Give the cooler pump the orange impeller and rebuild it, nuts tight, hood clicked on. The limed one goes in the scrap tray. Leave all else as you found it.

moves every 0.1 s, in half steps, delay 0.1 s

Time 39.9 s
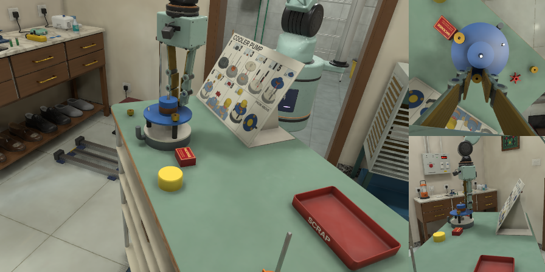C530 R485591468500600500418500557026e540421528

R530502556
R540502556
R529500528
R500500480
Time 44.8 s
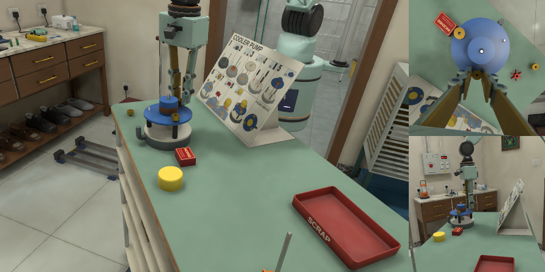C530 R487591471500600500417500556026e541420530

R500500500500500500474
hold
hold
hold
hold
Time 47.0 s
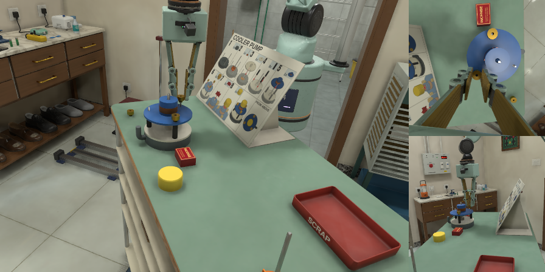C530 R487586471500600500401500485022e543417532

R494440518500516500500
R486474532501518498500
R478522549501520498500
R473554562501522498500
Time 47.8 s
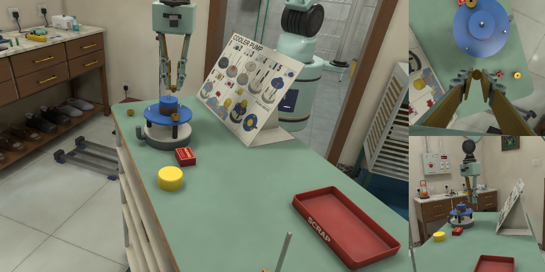C530 R478590491501600499401502513022e534417542

R471572571503522502500
R472570566502520501500
R478572551502518501500
R486568532500516503500
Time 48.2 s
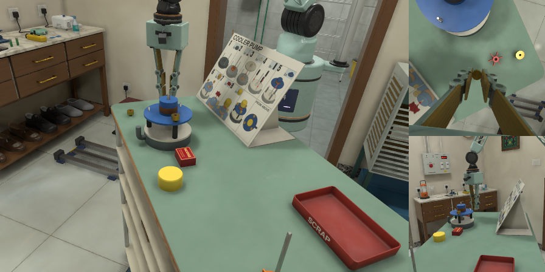C530 R472606505501600499404502528022e522424544

R495552514
R501530506503502502500
R501512498
R500504497502500501515
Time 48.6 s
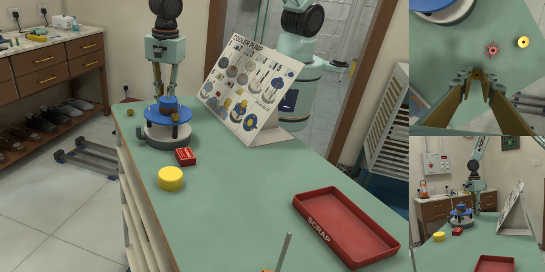C530 R470615508501600499406501534022e518428542

hold
hold
R500502500
hold
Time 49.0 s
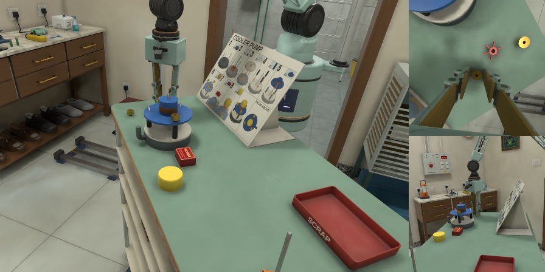C530 R470616508500600500406500534037e518428541

hold
R500480500
R501458498500500500496
R503428492
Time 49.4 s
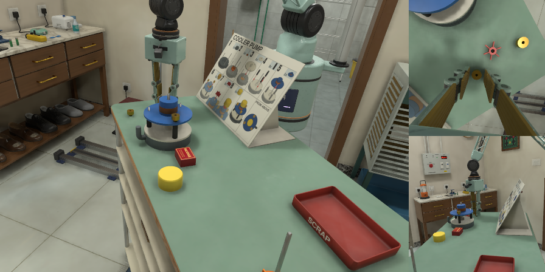C530 R470612508500600500406500534037e520426543

R505408481
R509402462
R513410444
R516426424
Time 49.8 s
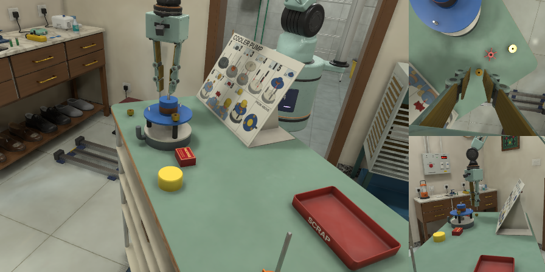C530 R472594502499600500406499534033e529418546

R517436412
R520450402
R521460400
R524468397
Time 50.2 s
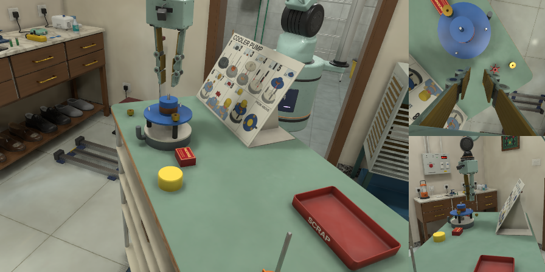C530 R477580481499600501406499534033e540415539

R524472393
R523480391
R523488391
R521504397496498499500
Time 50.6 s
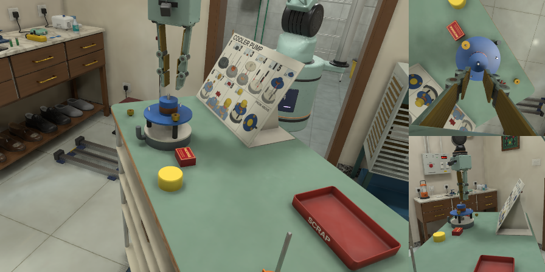C530 R482575458500600502406499534033e544419528

R518520411
R511530443
R505530474
R502518494
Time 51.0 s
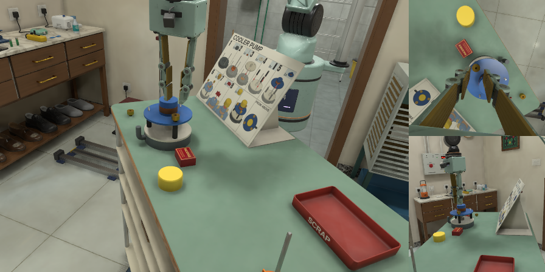C530 R485579446500600502406500533033e544424520

hold
hold
hold
R500512500
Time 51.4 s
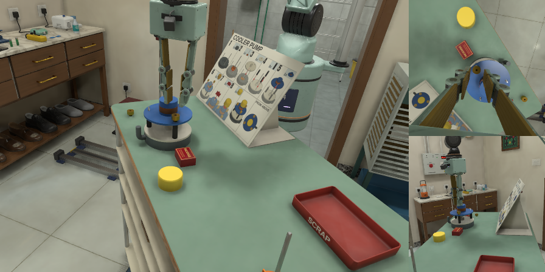C530 R485581445500600500406500533033e543425519

R500524500
R501538498
R501544498
R500538500
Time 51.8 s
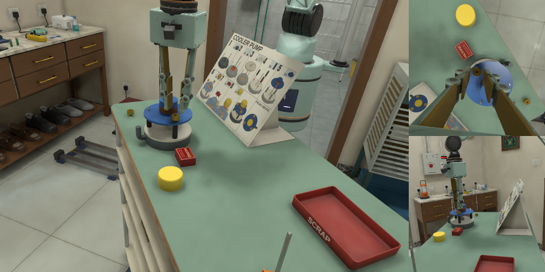C530 R485587445500600500406500533033e542427518

R500524500
R500510500
hold
hold
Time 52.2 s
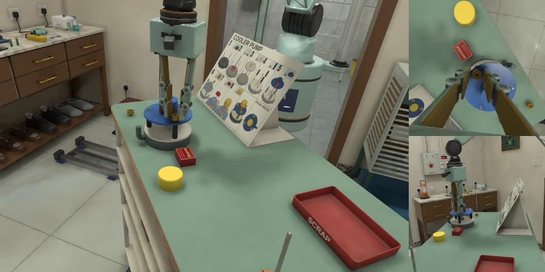C530 R485591445500600500406500533033e540430516

R500498500500500500467
R500500500
hold
hold
hold
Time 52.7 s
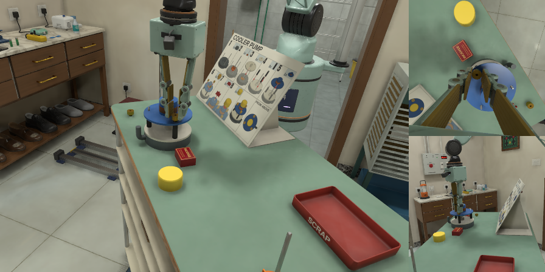C530 R485591445500600500406500533024e540430516

hold
hold
hold
R500500500500466500500
R500500500500432500500
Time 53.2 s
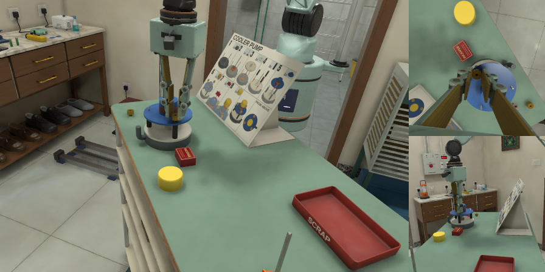C530 R485591445500600500405500530023e540430516

R500500500500420500500
R500500500500420500500
R500500500500420500500
R500500500500420500500
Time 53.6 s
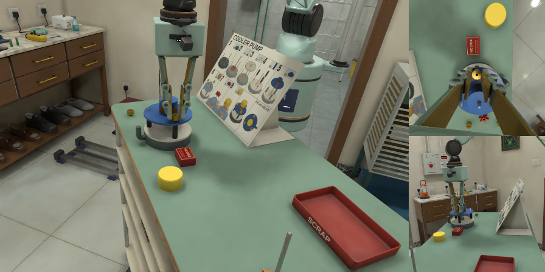C530 R485591445500600500407500464023e540430516

R500500500500420500500
R500500500500430500510
R500500500500460500500
R500500500500498500500
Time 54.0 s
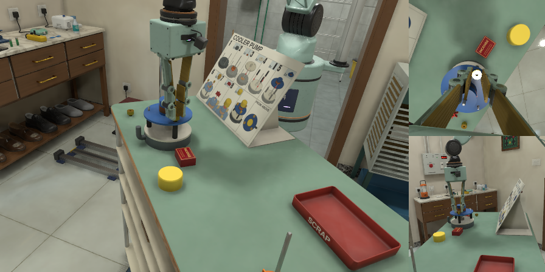C530 R485591445500600500433500426024e540430516

R500500500500540500500
R500500500500570500500
R502500501500560500493
R503500502500528500500
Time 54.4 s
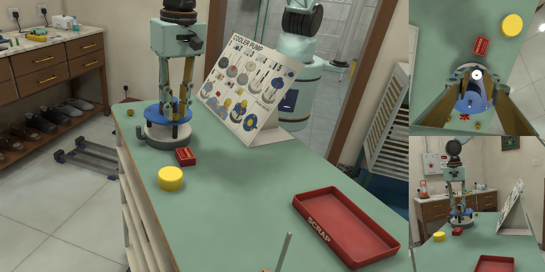C530 R485591445500600500413500451033e540430516

R510500490
R519500469
R515500464
R503500477
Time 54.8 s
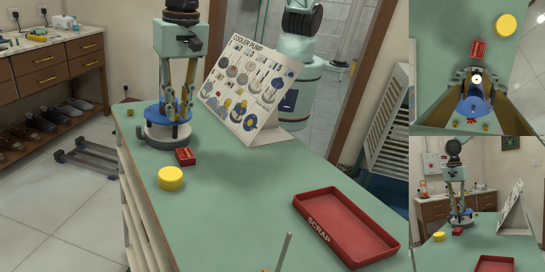C530 R487591442500600500410500457027e541430514

R482500514
R467500556
R472500562
R489500537
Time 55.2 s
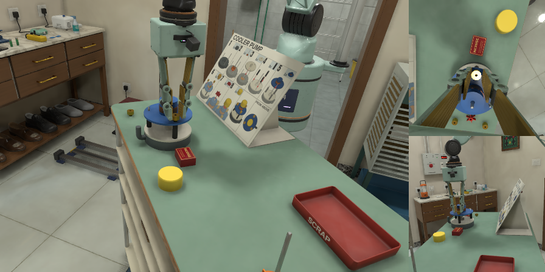C530 R484591447500600500410500457027e540430515

R514500488
R531500446502500501500
R527500438
R508502463
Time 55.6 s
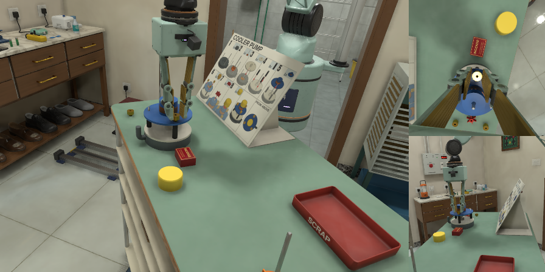C530 R487591442500600500410500457027e541429516

R483500512
R467500556
R472500562
R489500537
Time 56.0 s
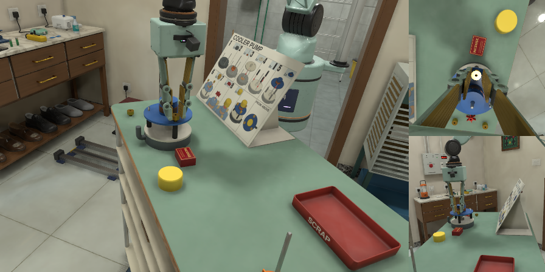C530 R484591447500600500410500457027e540430515

R514500488
R531500446
R527500438
R509502462
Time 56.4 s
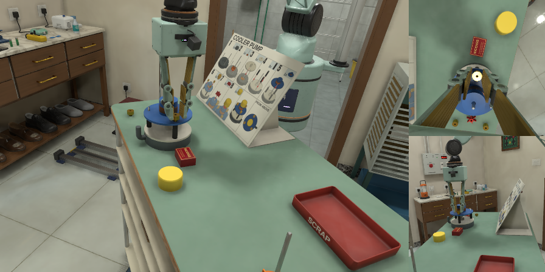C530 R487591442500600500410500457027e541429516

R483500512
R466500557
R472498562
R489500537
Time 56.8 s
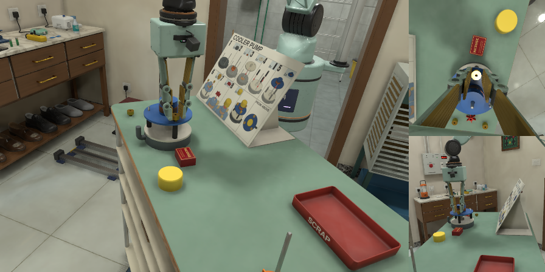C530 R484591447500600500410500457027e540430515

R516500489
R531500446
R527500438
R508502463
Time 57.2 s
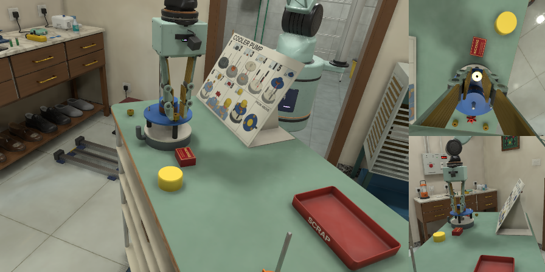C530 R487591442500600499410500457027e541429516

R483498512
R467500556
R472500562
R489500537
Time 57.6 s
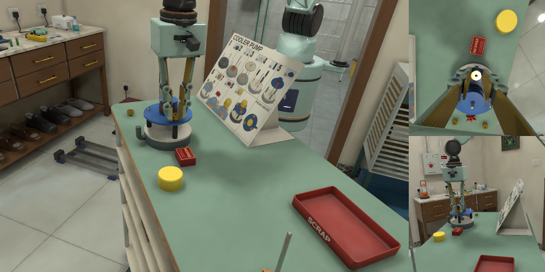C530 R483591448500600500410500457027e539429517

R516500489
R531500446
R526500439
R508500463
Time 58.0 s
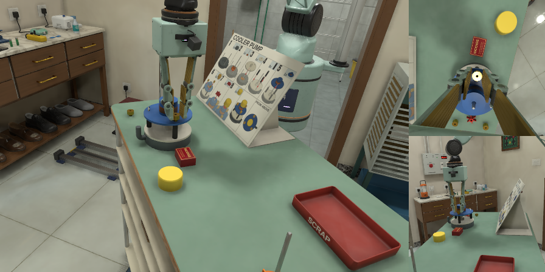C530 R487591442500600500410500457027e541429516

R483500512
R467500556
R472500562
R489500537
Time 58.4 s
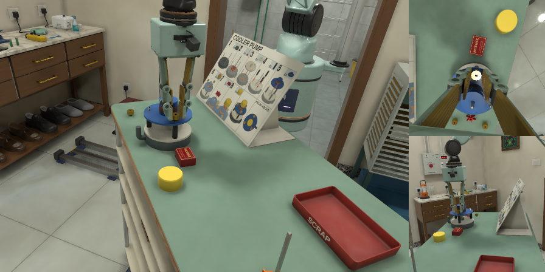C530 R484591447500600500410500457027e540430515

R514500488
R531500446
R526500439
R510502464
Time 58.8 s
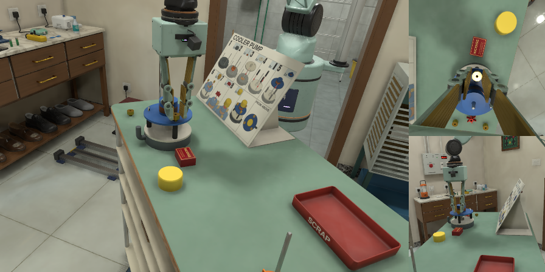C530 R487591442500600500410500457027e541429516

R489500501
R480500530
R483500535
R493500522
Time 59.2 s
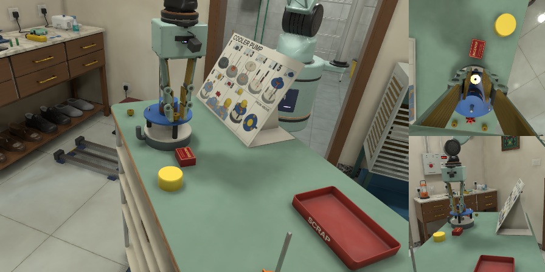C530 R485591444500600500410500457027e541431514

hold
hold
hold
R504500501
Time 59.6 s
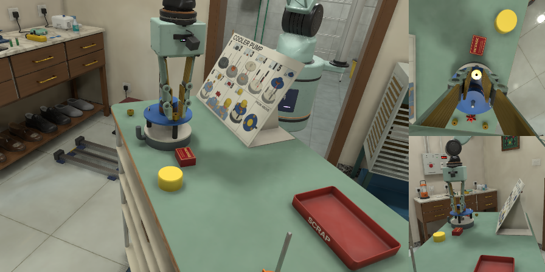C530 R485591445500600500410500457027e540430516

R508500499
R515500481
R520500465
R510500467
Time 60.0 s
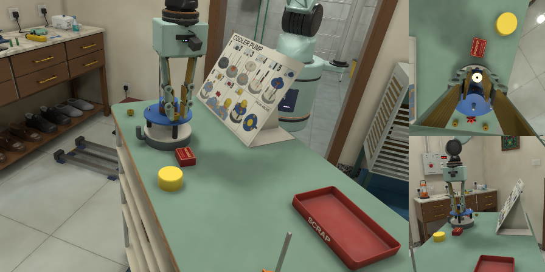C530 R486591443500600500410500457027e541430515

R494500491
R474500533
R467500563
R479500554
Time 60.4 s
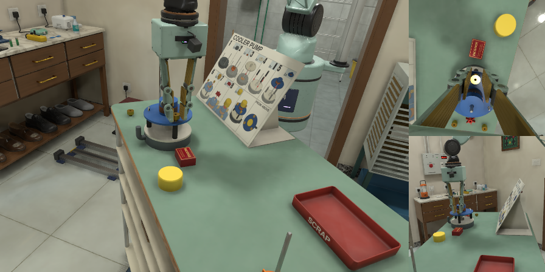C530 R485591444500600500410500456027e541431514

R501500518
R523500470
R532500439
R521502446
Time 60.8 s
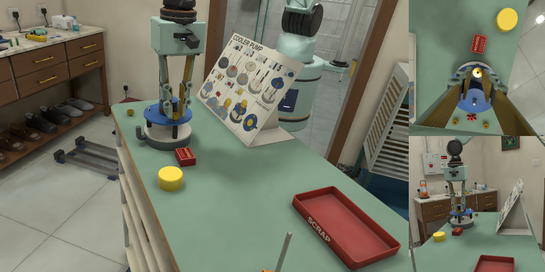C530 R485591445500600499410500457027e540429517

R497502480
R474500531
R467500563
R479500554
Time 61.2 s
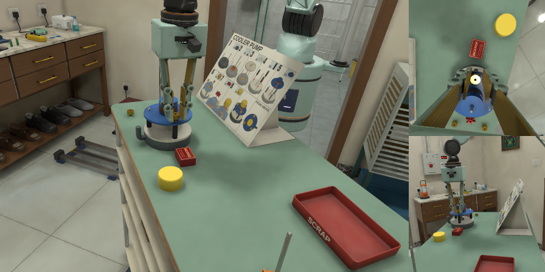C530 R485591444500600501410501457027e541431514

R500500520
R524500468
R533498437
R521500446
